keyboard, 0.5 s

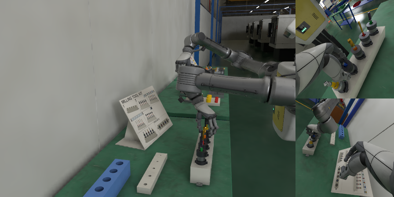R 212 272 1548, 0 100 0, -65 0 -76, 8, tips 17 34 123, 18 68 124, 7 47 80, -11 43 71. L 277 497 1217, 0 100 0, -68 0 73, 46, tips 14 -20 134, 26 -82 136, 7 -81 135, -11 -43 70. Base. Camera 627, -1 25 97, 100 2 0

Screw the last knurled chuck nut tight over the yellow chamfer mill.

L> r37 x1
